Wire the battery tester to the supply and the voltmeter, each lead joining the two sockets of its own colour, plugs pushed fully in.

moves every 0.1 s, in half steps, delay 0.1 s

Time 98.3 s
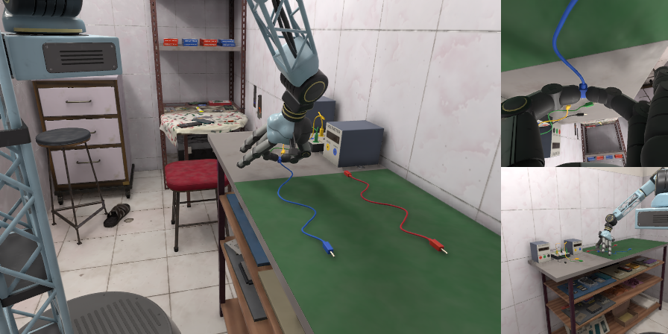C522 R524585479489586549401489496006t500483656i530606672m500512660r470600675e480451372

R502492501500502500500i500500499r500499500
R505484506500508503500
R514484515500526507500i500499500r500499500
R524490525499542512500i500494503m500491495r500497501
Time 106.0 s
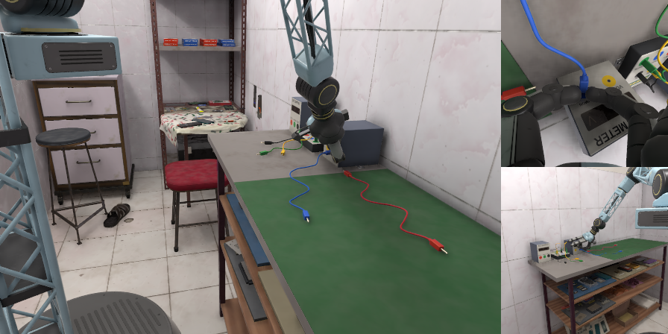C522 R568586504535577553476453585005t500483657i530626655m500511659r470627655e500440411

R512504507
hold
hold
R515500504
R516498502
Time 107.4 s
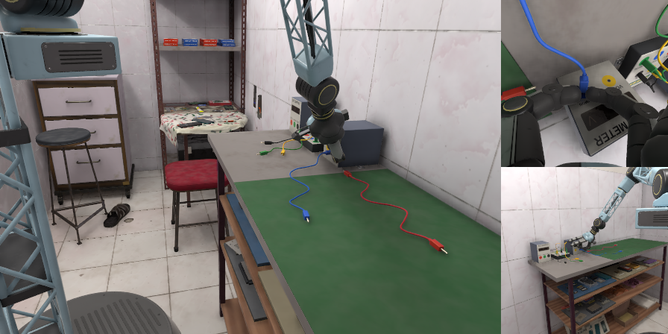C522 R568586504535577553476453585005t500483656i530626655m500512659r470627655e500440412

hold
R517508510
R517504508
R518502506
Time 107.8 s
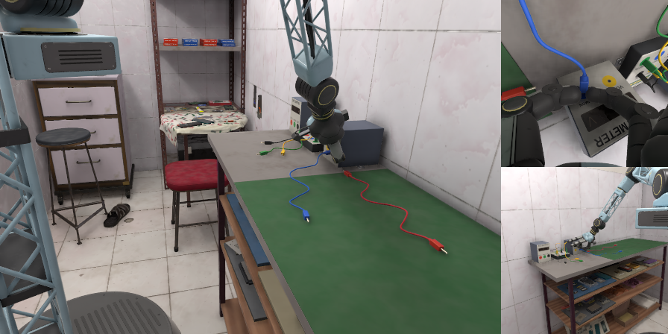C522 R568586504535577553476453585005t500483656i530626655m500512659r470627655e501440413

Rt500503499
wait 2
R509500504t500502500m500495499
R502500501t500501500m500500501
R500500500t500500499m500501500
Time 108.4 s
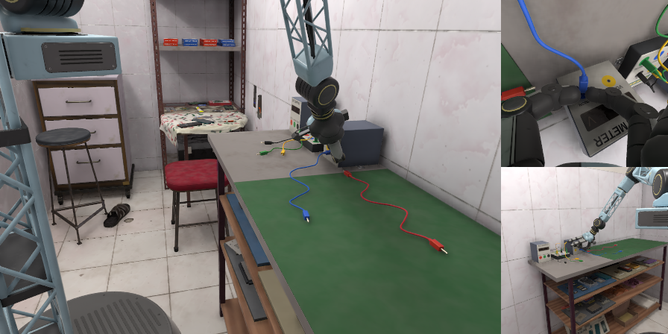C522 R568586504535577553476453585005t500482656i530626655m500511659r470627655e500440412

R497500500498498499500t500499500m500502500
R488502499494498495500m500502500
R480506497487500490500t500498500m500502500
R478506499484500488500t500496500m500505500e509438617
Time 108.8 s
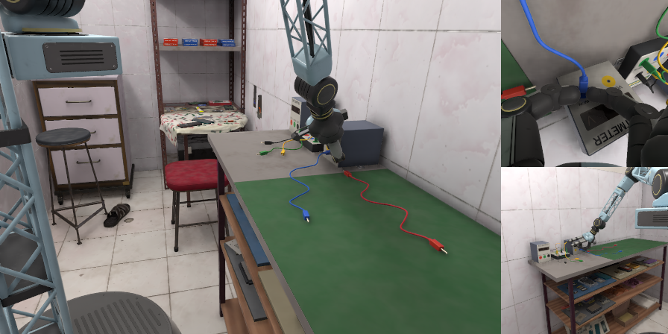C522 R567586503536577552474455585007t500482656i530626655m500513659r470627655e501437415

R480506500485500486500t500497500m500505500e506446622
R483508500487500488500m500503500e504460618
R489510502484498488500t500499501i500499501m500503500r500499501e503472612
R496508502486500489500m500502501e503482590
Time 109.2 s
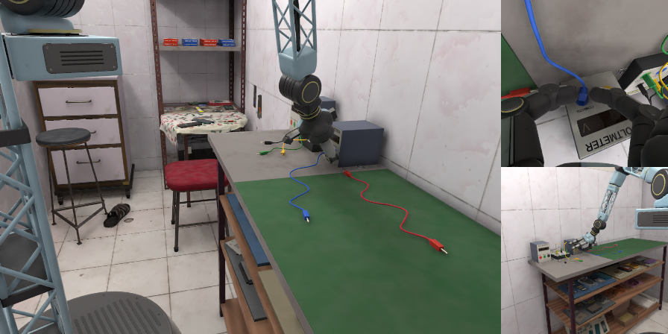C522 R563587503543578545470466589015t500479656i530626655m500517659r470627655e502427438

Rt500499502m500502501r500498501e501492551
Rr500499501
hold
hold
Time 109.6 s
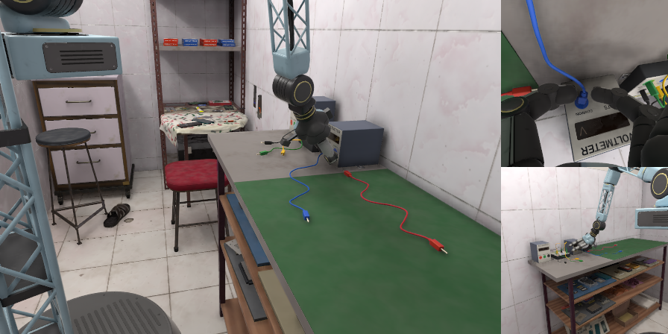C522 R562589503547579540469472591018t500478657i530625656m500519660r470625657e502424450

hold
Rt500502500m500499500
Rt500506500m500495500
hold
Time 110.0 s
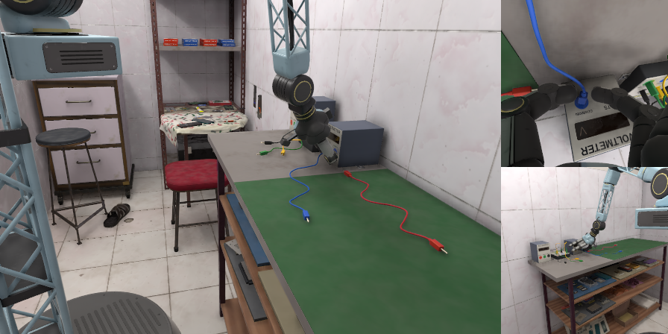C522 R562589503547579540469473591018t500478658i530625656m500519660r470625656e502424450

Rm500495500
Rt500499500m500495500
Rt500500499i500499501m500498499
Rt500504497i500495504m500492495r500497503
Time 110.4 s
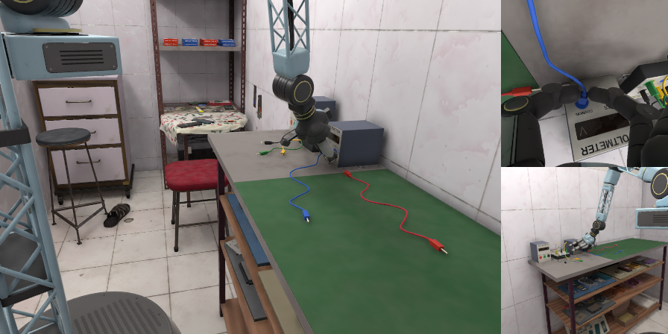C522 R562589503547579540469473591009t500482658i530625656m500514660r470625657e502424450

Rt500510494i500493506m500486491r500493506
Rt500512493i500492506m500483489r500491508
Ri500492506m500484490r500492506
Rt500511495i500492506m500482490r500492506
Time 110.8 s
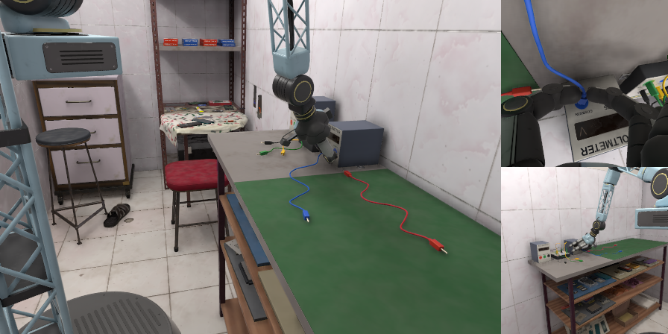C522 R562589503547579540469473591005t500484656i530619662m500512659r470619662e502424450

Ri500492505m500481489r500492506
Rt500512494i500492505r500492505
R502500501i500492505m500480488r500493505e500500507
R506500502i500492505e500500513
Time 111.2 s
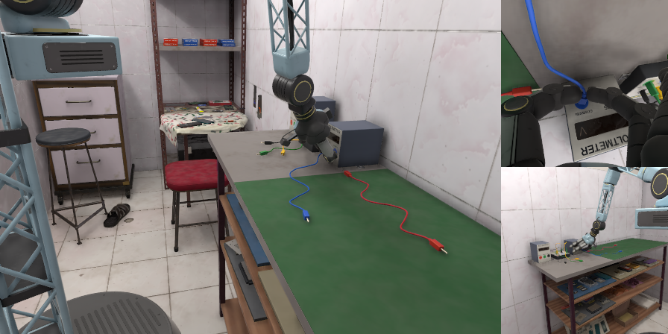C522 R562589503547579540469473591005t500484657i530609668m500512659r470610669e502424450

R510500503i500492504r500496502e501500516
R513502502i500492504r500501499e501502516
R515498504i500493503r500502499e500500510
R514492505r500498501e498496503
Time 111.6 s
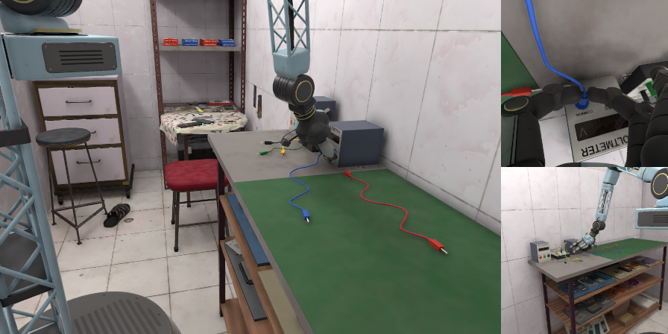C522 R563589503547579540469473591005t500484656i530599674m500512659r470604672e502424453

R514496505r500497501e500500503
R511500506i500499501r500499500
R512498504r500498501
R514496501r500495503
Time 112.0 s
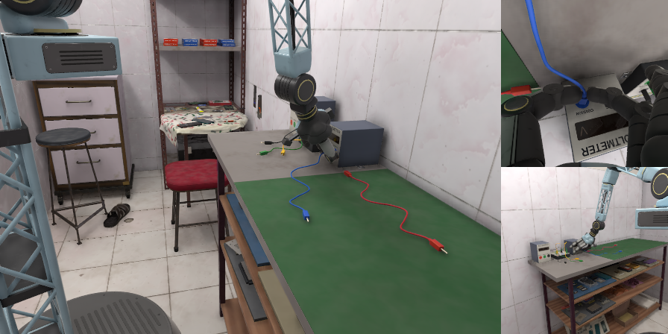C522 R563589504547579540469473591005t500484656i530595676m500512659r470603672e502424454

R515496504
R514498505
hold
hold
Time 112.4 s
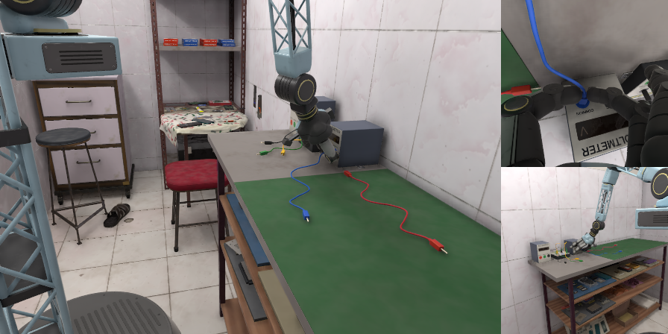C522 R564589503547579540469473591005t500484656i530595676m500512659r470598675e502424453

R508498503t500506497m500488494
R502498501t500501500m500498500
R500500500t500499500m500500501
Rm500501500
Rt500499499
R502500501m500501499
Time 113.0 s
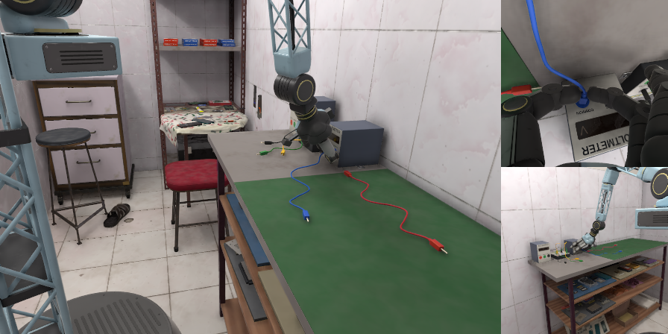C522 R563588503547579540469473591008t500483657i530595676m500514660r470598675e502424453

R497494498t500495500m500504499
R489486492t500492501i500515492m500508500r500513492
R469476484500498500500i500517491r500515491
R448468479500494500500t500497501i500519488m500504501r500515490
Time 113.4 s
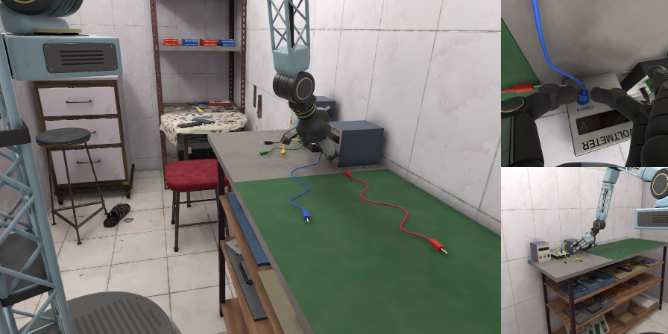C522 R562586502547579540469473591019t500477657i530602673m500520659r470605672e501422453

R442456481500484500500t500500501i500516489m500501501r500513490
R447454487499472502500i500513490r500511491
R465468496498468503500r500509493
R482484504498468503500i500503497
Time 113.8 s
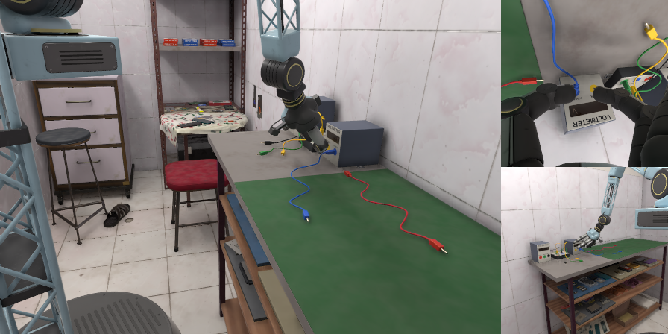C522 R550578499541579545456474586023t500476658i530622659m500522660r470621660e495413444

R491494508499466502500i500504496r500502498
R492494507499470502500
R495494504500478503500
R494500505502482501500i500503497
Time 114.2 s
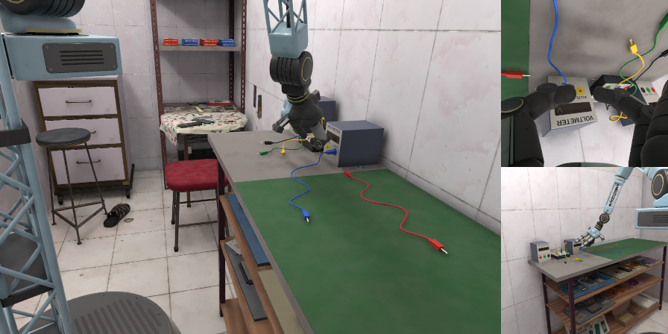C522 R548576500530580552438475575022t500476658i530621660m500522660r470624657e494416427

R495502504500484500500
R496500505500486500500
R498498506500486500500i500503497e479604362
R498496503500486500500
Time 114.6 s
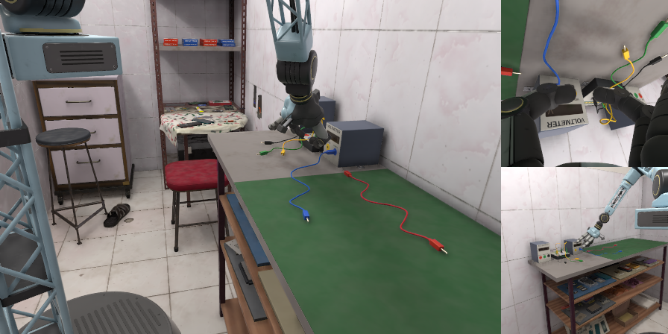C522 R547576501523581554430476567022t500476658i530620661m500522660r470624657e492427405

R498496503502486501500i500503497
R497496508502484501500i500503497e484576435
R493496510500476500500i500503497e487574450
R490496510498468499500i500507494e490584457
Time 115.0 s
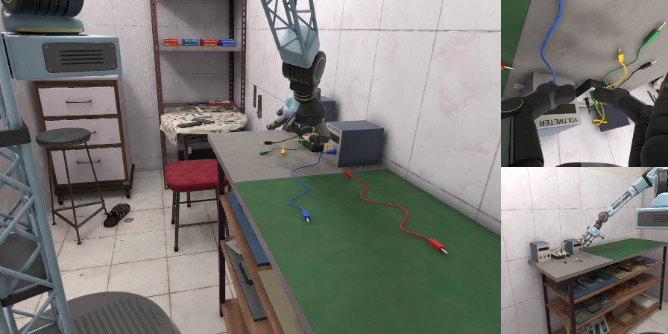C522 R546574502517581556423476558022t500476658i530618663m500522660r470624657e488446385

R490496513499462502500e494590465
R489492514499454502500i500507493e498588476
R490492517498448499500i500503497e508578496
R488494519497444498500e518568513
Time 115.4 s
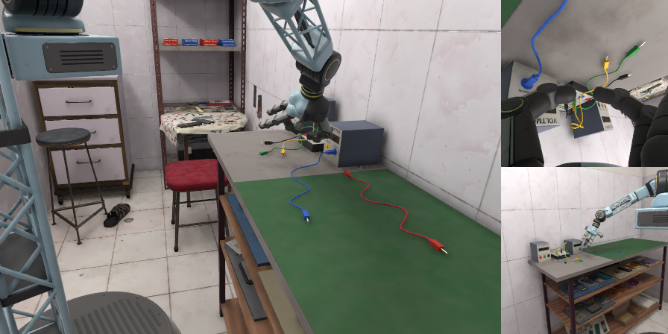C522 R544573504499582557408477532022t500476658i530623659m500522660r470624657e487464377

R487494520496442499500e529552532
R489496522496442499500i500504496e537536543
R489496522497442498500e539522554
R490496520497442498500e538518556
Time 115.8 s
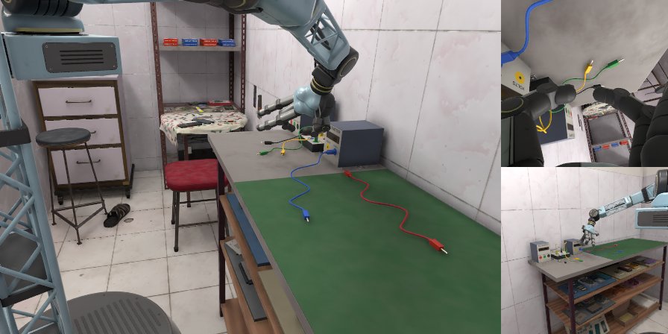C522 R540572508477584550403479491022t500476658i530622659m500522660r470624657e492476383

R490496520497442498500
R489498522498442496500
R490500523498442496500
R490500520498442496500
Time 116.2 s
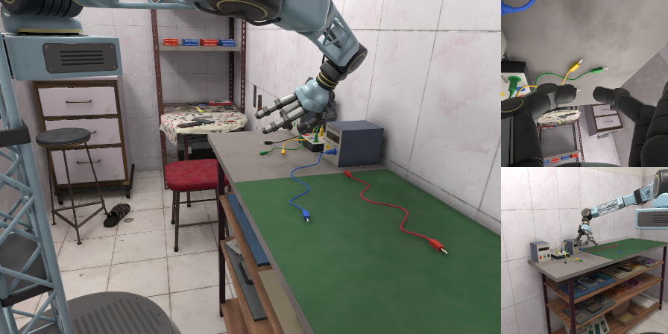C522 R537571512460585535415481450022t500476658i530622660m500522660r470624657e499480395

R490500520498442496500
R490500523498442496500
R490502523498444496500
R490504523498444496500
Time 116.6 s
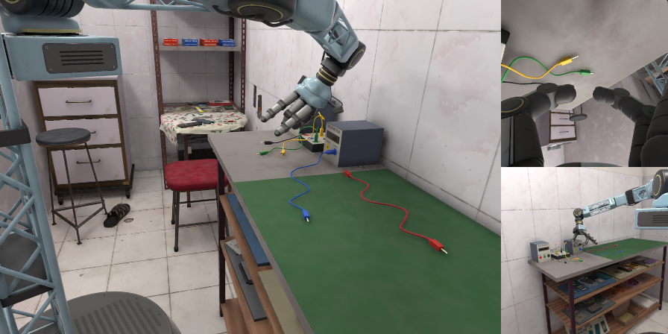C522 R535571516452586515444483419022t500476658i530622660m500522660r470624657e506480410

R490504520499442494500
R490504520501442496500
R492506521501444496500
R493508520501444496500e515502559
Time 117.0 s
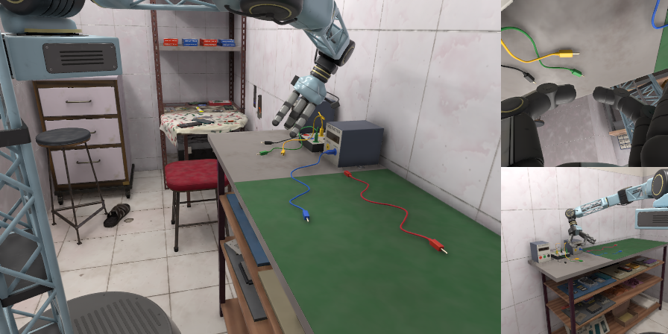C522 R533572519452588495483485403022t500476658i530622660m500522660r470624657e511479425

R493510520501442498500e512504557
R491512518501442498500e510500553
R491512518502444497500e509496547
R492514517502444497500e507498540
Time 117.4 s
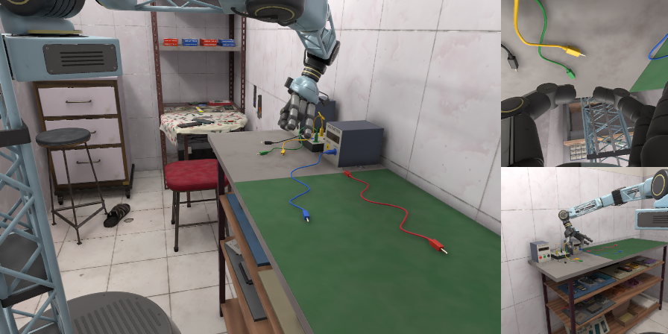C522 R531575523460589477526486404022t500476658i530622660m500522660r470624657e513479437

R494518515504442498500
R495520514504442498500
R497522510503444500500
R497530508503452500500
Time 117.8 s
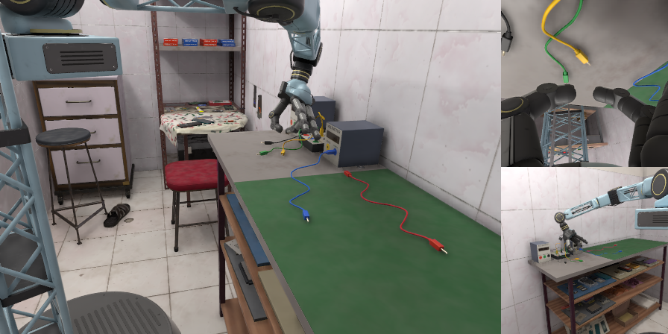C522 R530579526475590465564489424022t500476658i530622660m500522660r470624657e514479445

R497536508503460500500
R498532503501476498500
R499520502501492498500
R500510500
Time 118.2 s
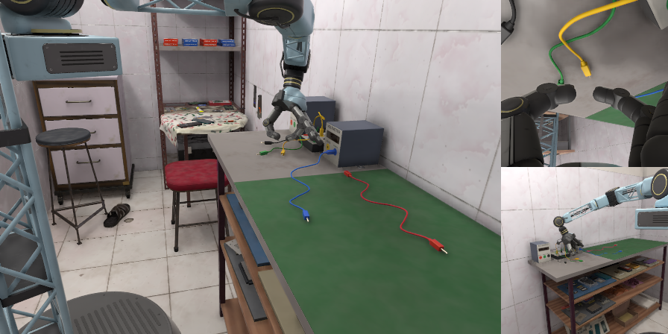C522 R530586527484591461581489442022t500476658i530622660m500522660r470624657e514480450

hold
hold
hold
R501510498500498500500
R504522498
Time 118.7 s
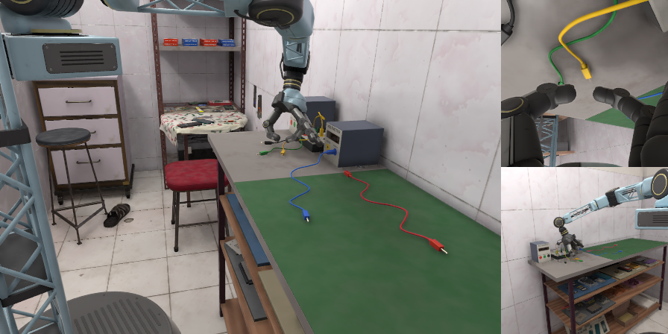C522 R530586527484591461580489442022t500476658i530622660m500522660r470624657e514481450

R507532498502498501500e498526499
R510536497502498501500
R505536496500498500500
R500530500
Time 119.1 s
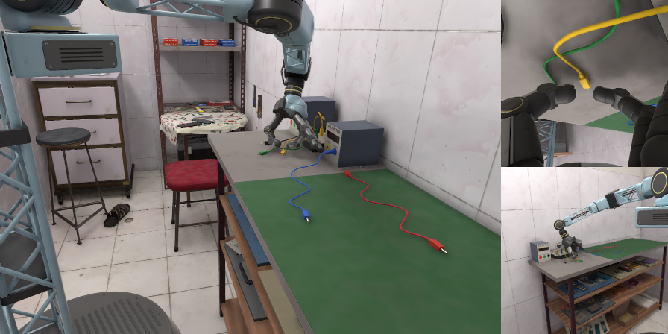C522 R532592526484591461582490443022t500476658i530622660m500522660r470624657e514485450

R502518501
R501512498
Rt500499501
hold
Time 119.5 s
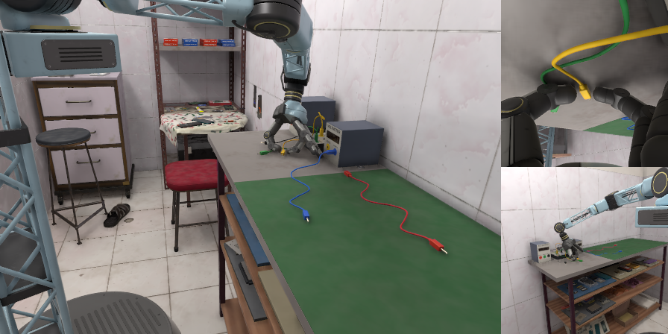C522 R531596527484591461582491444021t500477656i530622660m500522660r470624657e514487451

Rt500498503
hold
Rt500499503i500503497m500498500
R504506495t500503502m500495500
R506504492m500495500
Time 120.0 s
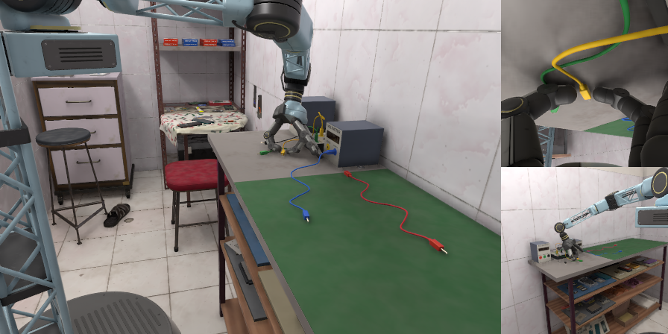C522 R531596527484591462582491444020t500477656i530622660m500521660r470624657e514487451

Rt500503501m500495500
R502506494t500503501m500495500
Rm500495500
Rt500503501m500495500
